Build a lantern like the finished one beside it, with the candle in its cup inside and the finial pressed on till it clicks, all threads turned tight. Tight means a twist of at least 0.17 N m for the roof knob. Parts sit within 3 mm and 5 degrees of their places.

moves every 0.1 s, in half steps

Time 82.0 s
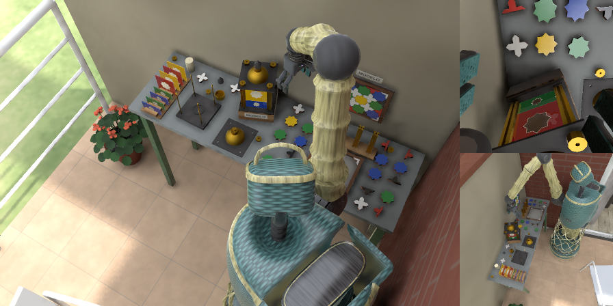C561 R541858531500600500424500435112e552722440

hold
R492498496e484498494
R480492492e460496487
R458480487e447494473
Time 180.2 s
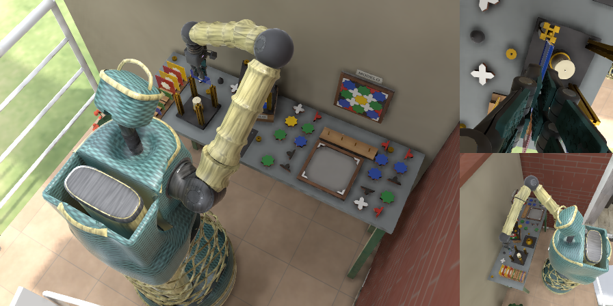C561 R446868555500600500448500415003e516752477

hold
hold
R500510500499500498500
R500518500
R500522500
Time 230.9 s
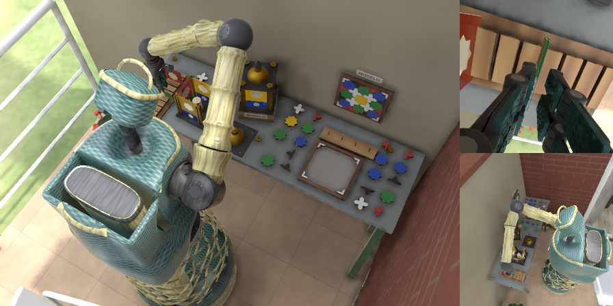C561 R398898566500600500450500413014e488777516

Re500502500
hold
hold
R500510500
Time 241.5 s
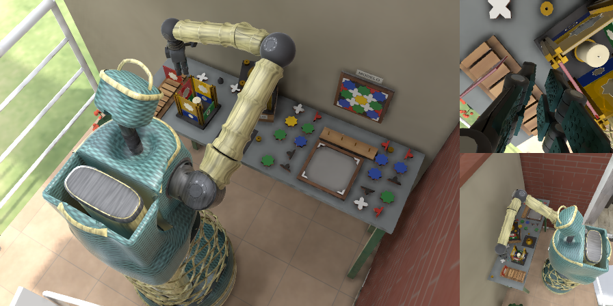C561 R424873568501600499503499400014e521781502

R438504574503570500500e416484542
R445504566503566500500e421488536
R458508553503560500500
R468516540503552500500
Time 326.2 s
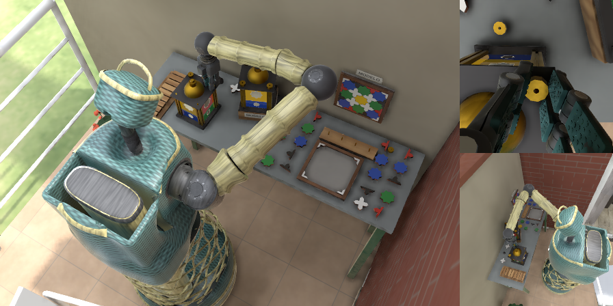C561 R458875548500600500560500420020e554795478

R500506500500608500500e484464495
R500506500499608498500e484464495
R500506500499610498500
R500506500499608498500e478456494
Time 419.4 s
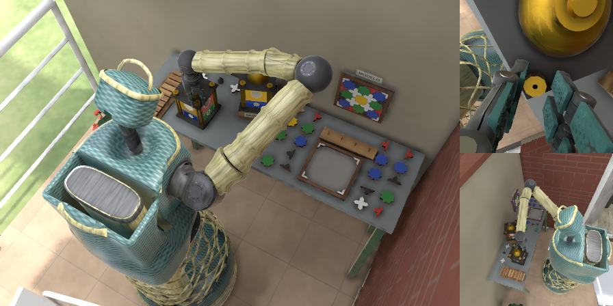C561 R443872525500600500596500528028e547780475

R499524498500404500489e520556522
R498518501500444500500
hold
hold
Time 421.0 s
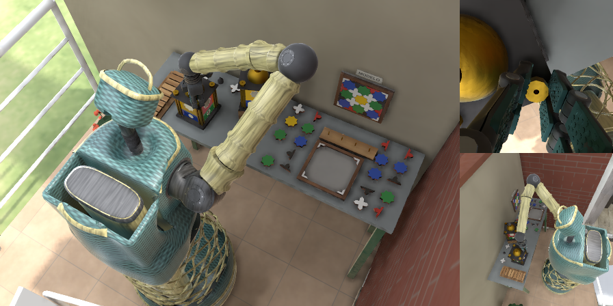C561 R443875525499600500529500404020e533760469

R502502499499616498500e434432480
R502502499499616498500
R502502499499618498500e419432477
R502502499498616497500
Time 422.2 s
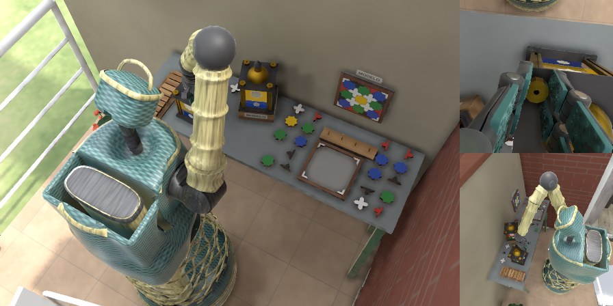C561 R443875525499600500425499567020e475725455

R502500499499616496500
R502500499500582497500
R502500499500536497500
hold
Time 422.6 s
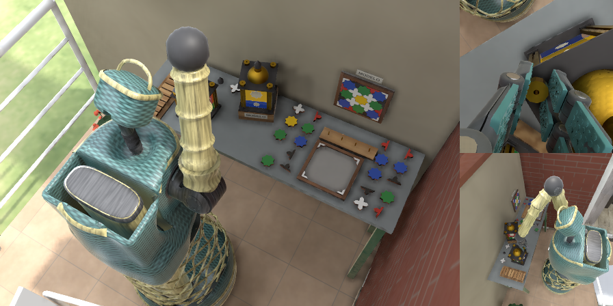C561 R443875525500600500475500597020e459722453

R502500499500500500500
hold
R502500499500498500510
R502500499500498500508
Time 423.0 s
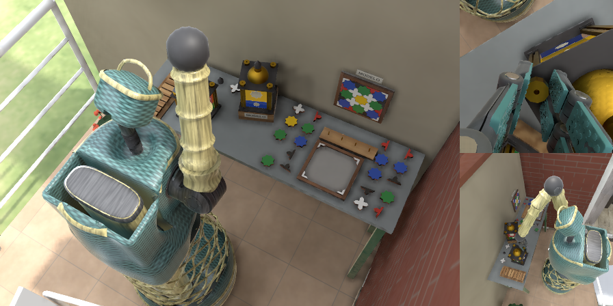C561 R443875525500600500475500597028e459722453

hold
hold
R498502501
R498494501500466500500
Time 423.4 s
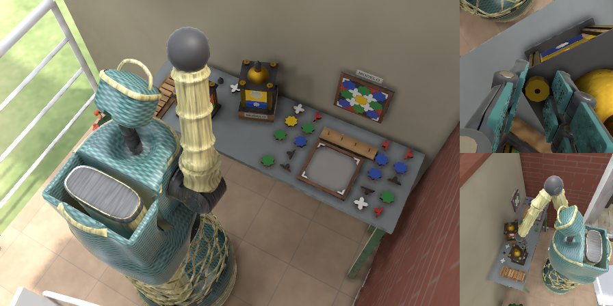C561 R443875525500600500475500597028e459722453

R500484500500418500500
R502484499500392500500e610512501
R502494499500386500500e617522513
R501502502500384500500
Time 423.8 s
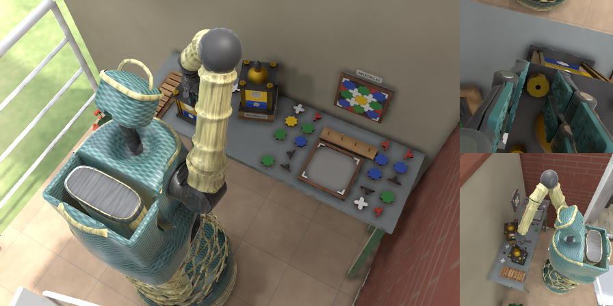C561 R444872524500600500418500557028e479725453

R498502501500384500500
R498502501500384500500e611546525
R500502500500386500500
R500504500500386500500e605558527
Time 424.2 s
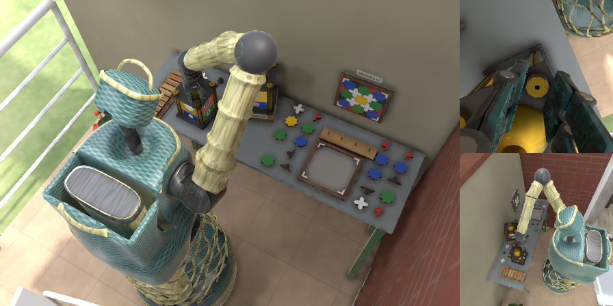C561 R444872525500600500407500463028e503734458

R498502501500386500500
R500502500500386500500e592566527
R499502498500386500500
R499504498500384500500e577568527
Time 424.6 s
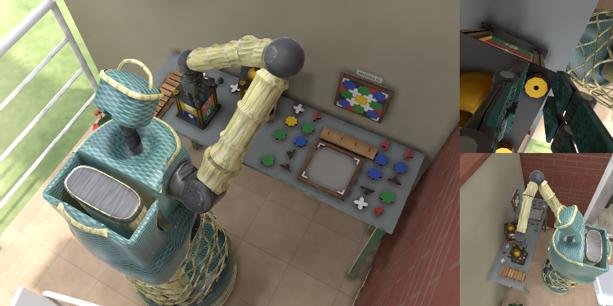C561 R443872525500600500467500405028e522747464

R498502501500384500500
R500502500500386500500e561568523
R500502500500384500500
R500504500500386500500e548566523
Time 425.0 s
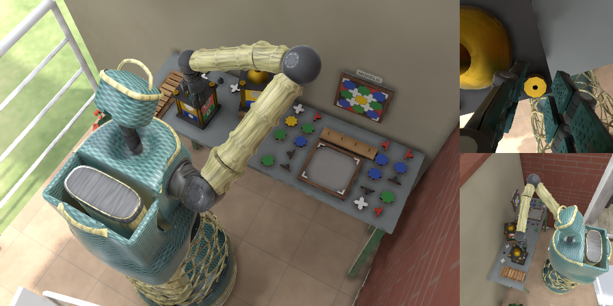C561 R444872525500600500551500414028e536762469

R498502501500390500500
R497502500500390500500e538560519
R499502498500390500500
R500504500500390500500e530556519
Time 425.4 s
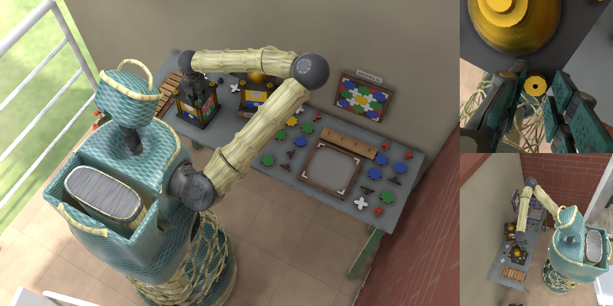C561 R444872525500600500598500479028e544775473

R500502500500390500500
R500508500500392500500e523556520
R497518500500390500500e523560523
R498522501500408500489e516552520
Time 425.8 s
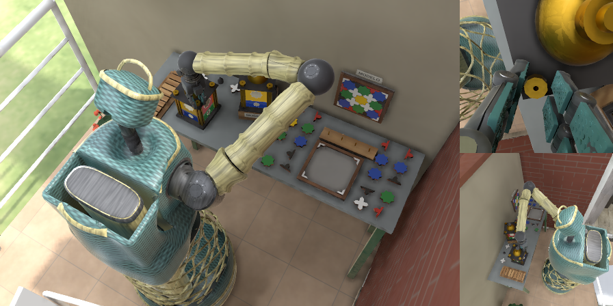C561 R443874525500600500583500556028e550787477

R500514500500450500500
R499506498500484500500
hold
R500502500499518498500
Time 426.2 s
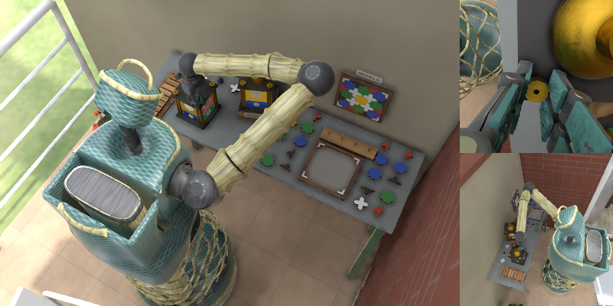C561 R443875525500600500575500567021e551790478

R500502500499558498496e491474495
R500502500500592500500
R500502500500604500500e479454486
R500500500500606500500e476452486
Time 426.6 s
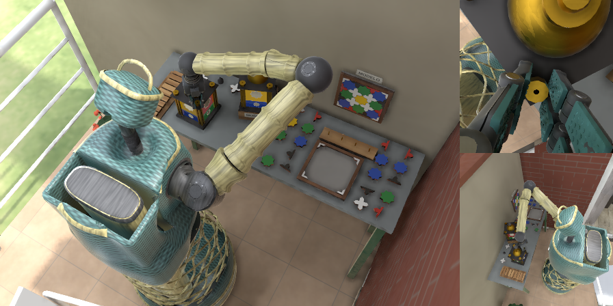C561 R443875525499600500600501507020e548783476

R500500500499608498500e475450487
R500500500499610498500
R500500500499612498500e468444485
R500500500500610497500
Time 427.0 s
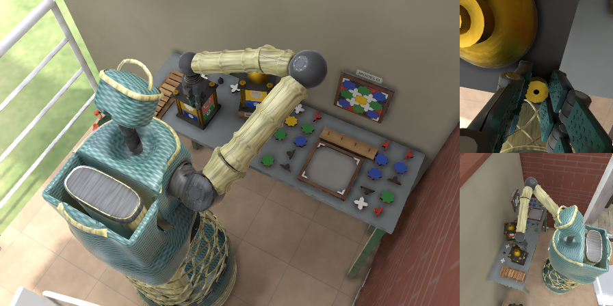C561 R443875525499600500580500440020e542772473

R502500499500610497500e459442484
R502500499499612498500
R502500499500612500500e451440480
R502500499499610498500
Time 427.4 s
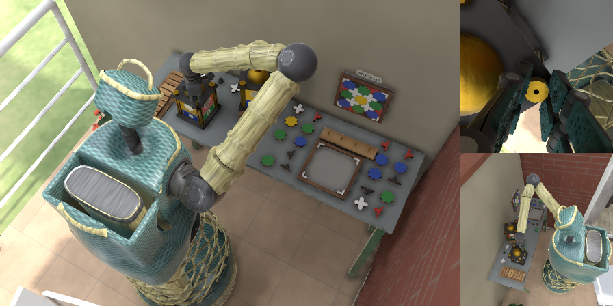C561 R443875525499600500499500400020e533760469

R500500500499610498500e438436480
R500500500500610497500
R502500499500610497500e426434477
R502500499499610498500
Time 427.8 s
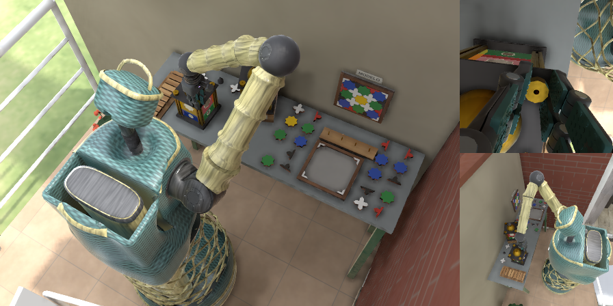C561 R443875525499600500433500426020e519746465

R502500499499610498500e413438477
R502500499499610498500
R502500499499610498500e399444478
R502500499499610498500e394448478
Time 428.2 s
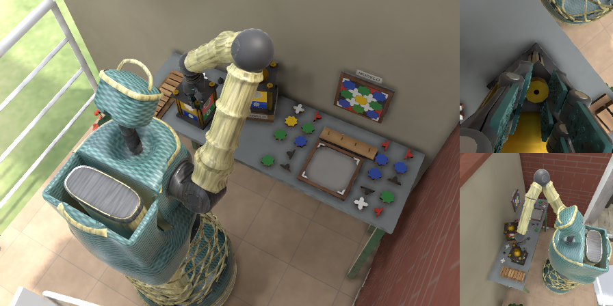C561 R443876525499600500400499499020e501734460

R502500499499610496500e390454479
R502500499499610496500
R502500499499610498500
R502500499499612498500
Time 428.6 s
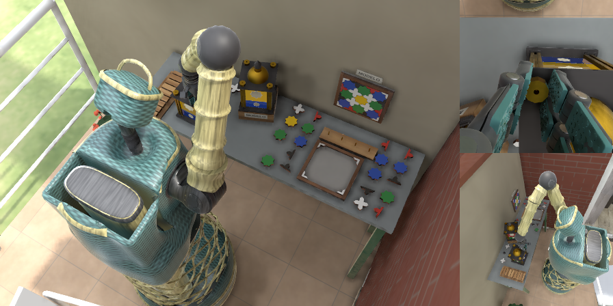C561 R443876525499600500439499579020e478726456

R502500499499610498500e389478485
R502500499500600497500e401486486
R502500499500560497500
hold
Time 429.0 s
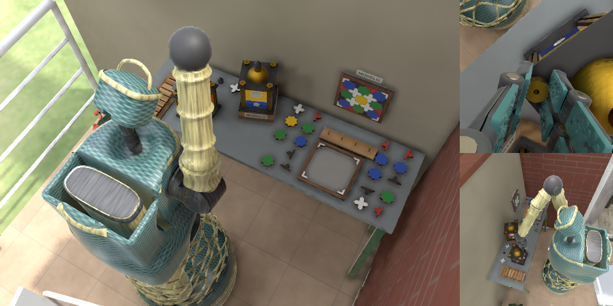C561 R443876525500600500493500600020e460722453

R502500499499502498500
hold
hold
R502500499499498498510
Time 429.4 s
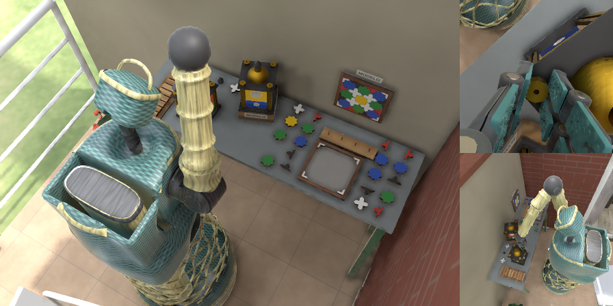C561 R443876525500600500493500600020e459722453

R502500499499498498507
hold
hold
R498500501500488500500
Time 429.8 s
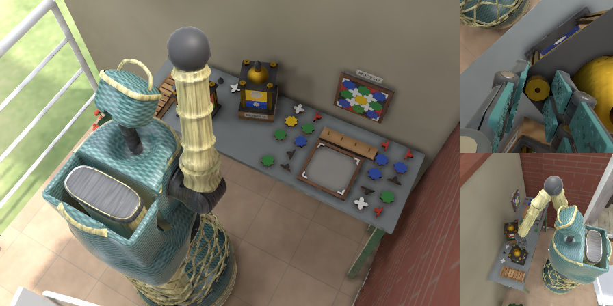C561 R444875525500600500492500600027e459722453

R498490501500450500500
R499482498500410500500e592506494
R502488499500392500500
R503498500500390500500
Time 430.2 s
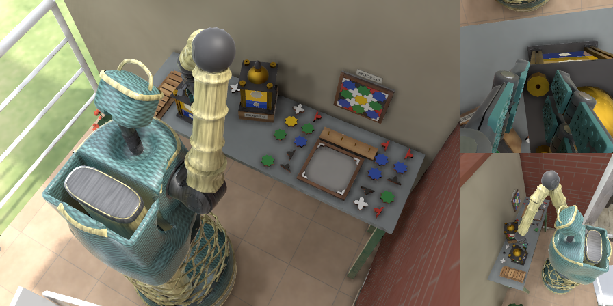C561 R444872524500600500441500580027e475724453

R498502501498390501500e612532519
R497502500498390501500
R500502500500390500500e610546523
R500502500500390500500
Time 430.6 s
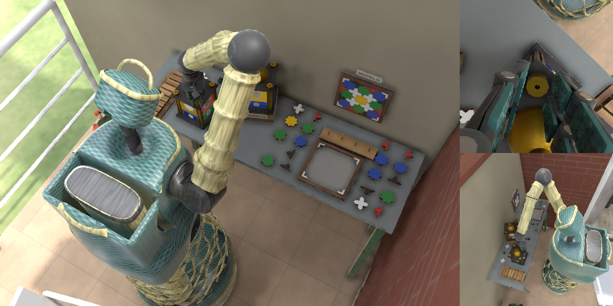C561 R444872525500600500400500501027e498732457

R498502501500392500500
R498502501500390500500e592560524
R499502498500390500500
R502504499500390500500e584566526
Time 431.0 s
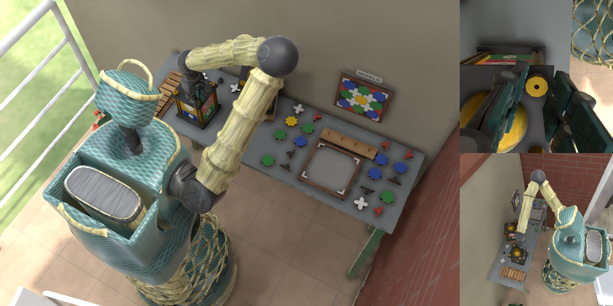C561 R444872525500600500432501427027e518744462

R500504500500392500500
R497502500498392501500
R497502500498390501500e561566523
R500502500500390500500
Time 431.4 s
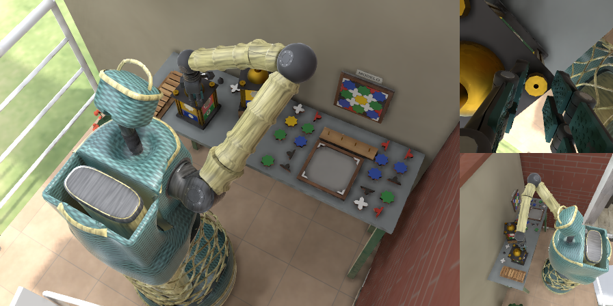C561 R443872525500600500507500400027e533758467

R500504500500390500500e550564522
R499502498500390500500
R500502500500390500500e539560520
R500502500500390500500
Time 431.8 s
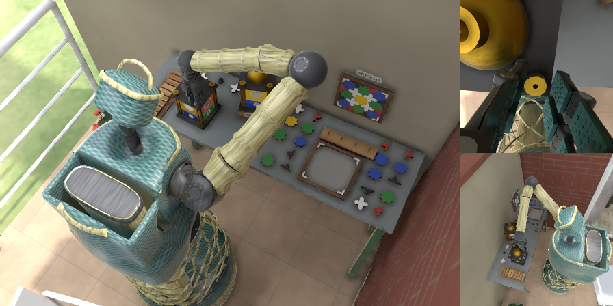C561 R444872525500600500578500438027e542771472

R500504500500390500500e530556519
R498504501500390500500
R498502501500392500500e526554517
R500504500500390500500
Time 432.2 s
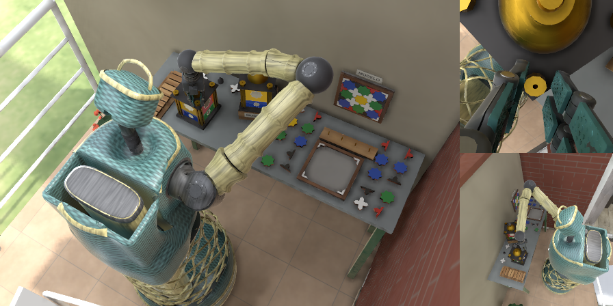C561 R443872525500600500599500514027e548783476

R499516498500390500500e520556520
R499524498500398500490e516554520
R500518500500440500500e510534513
R498506501500480500500
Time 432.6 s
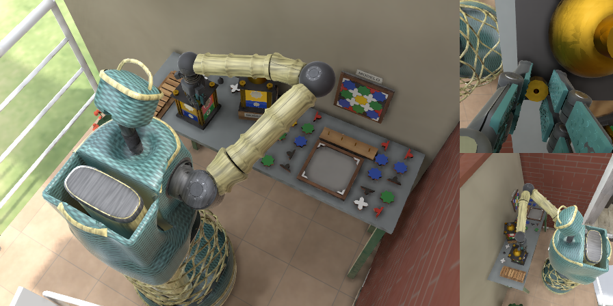C561 R443875525500600500575500566021e552792479

hold
R500504500500512500500
R500504500500550500495
R500504500500586500500e487466490
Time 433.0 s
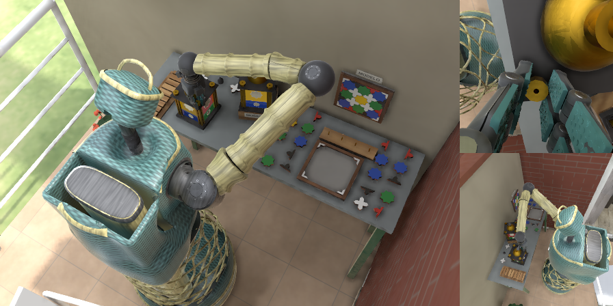C561 R443875525500600500588500548021e551790479

R500504500499606498500
R500504500499610498500e483454488
R500504500500610500500
R500504500500610500500e473448485
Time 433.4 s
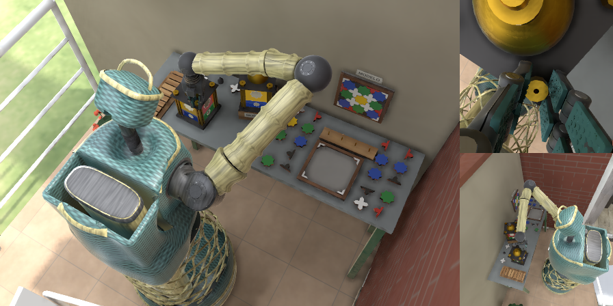C561 R443875525500600500595500470021e547781476

R500504500499610498500e472448487
R500504500499612498500
R500504500499612498500e465444484
R500504500499610498500
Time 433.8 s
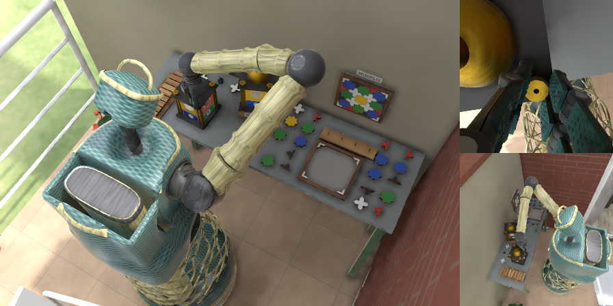C561 R443875525500600500542500409020e541770472

R502504499499610498500e458442485
R502504499499614498500
R500504500499614498500e445436482
R500502500499614498500
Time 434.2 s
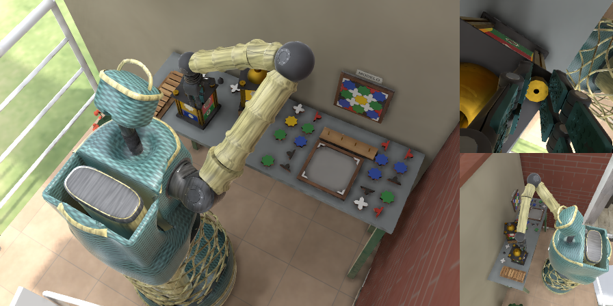C561 R443875525499600500461500408020e531757468

R502502499499616498500e430432479
R502502499499616498500
R502502499499616498500e414434478
R502502499500614497500
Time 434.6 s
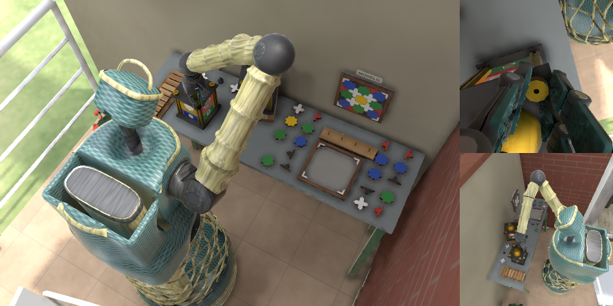C561 R443875525499600500405499470020e516743463

R502502499499614496500e399438478
R502502499498616497500
R502502499499616498500
R502502499499614498500e386452480
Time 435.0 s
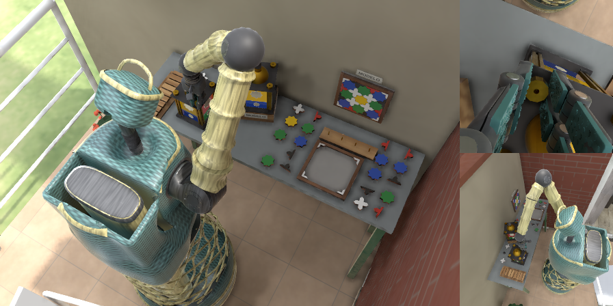C561 R443875525499600500415499553020e494731458

R502502499499614496500e387462482
R502502499499614496500
R502502499499616498500
R502502499499616498500
